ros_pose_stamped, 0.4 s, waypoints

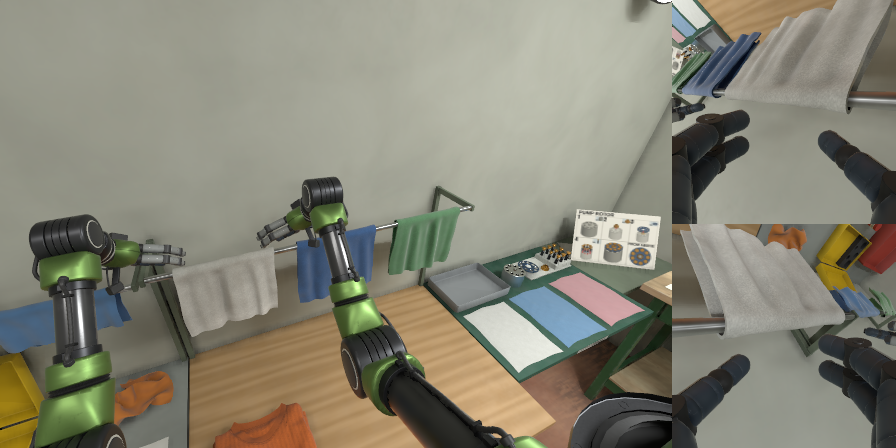R 812 -129 1432, 39 68 -62, -59 70 40, 54, tips 0 -36 145, 12 35 147, -12 35 146. L 810 121 1432, 41 -67 -62, 59 71 -39, 54, tips 0 36 145, 12 -35 147, -12 -35 147. Base. Head -22 30. Camera 121 -34 1872, 80 -33 -50, -38 -93 0
right_pose: {position: {x: 0.8125, y: -0.1290, z: 1.4318}, orientation: {x: -0.229, y: 0.872, z: 0.309, w: 0.304}}
right_gripper: {position: 0.0537}
right_thumb: {thumb_x: 0.0000, thumb_y: -0.0358, thumb_z: 0.1450}
right_index: {index_x: 0.0115, index_y: 0.0350, index_z: 0.1466}
right_middle: {middle_x: -0.0115, middle_y: 0.0350, middle_z: 0.1464}
left_pose: {position: {x: 0.8103, y: 0.1213, z: 1.4324}, orientation: {x: 0.227, y: 0.870, z: -0.305, w: 0.313}}
left_gripper: {position: 0.0539}
left_thumb: {thumb_x: 0.0000, thumb_y: 0.0359, thumb_z: 0.1451}
left_index: {index_x: 0.0115, index_y: -0.0350, index_z: 0.1465}
left_middle: {middle_x: -0.0115, middle_y: -0.0352, middle_z: 0.1465}
base: {forward: 0.0000, left: 0.0000, turn_left: 0.000}
head: {pan: -0.386, tilt: 0.524}

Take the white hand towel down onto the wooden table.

right_pose: {position: {x: 0.8315, y: -0.1197, z: 1.4316}, orientation: {x: -0.431, y: 0.857, z: 0.163, w: 0.230}}
right_gripper: {position: 0.0556}
right_thumb: {thumb_x: 0.0000, thumb_y: -0.0376, thumb_z: 0.1450}
right_index: {index_x: 0.0115, index_y: 0.0356, index_z: 0.1466}
right_middle: {middle_x: -0.0115, middle_y: 0.0362, middle_z: 0.1464}
left_pose: {position: {x: 0.8289, y: 0.1118, z: 1.4319}, orientation: {x: 0.428, y: 0.858, z: -0.158, w: 0.237}}
left_gripper: {position: 0.0556}
left_thumb: {thumb_x: 0.0000, thumb_y: 0.0371, thumb_z: 0.1451}
left_index: {index_x: 0.0115, index_y: -0.0362, index_z: 0.1465}
left_middle: {middle_x: -0.0115, middle_y: -0.0357, middle_z: 0.1466}
base: {forward: 0.0001, left: 0.0000, turn_left: 0.000}
head: {pan: -0.384, tilt: 0.525}
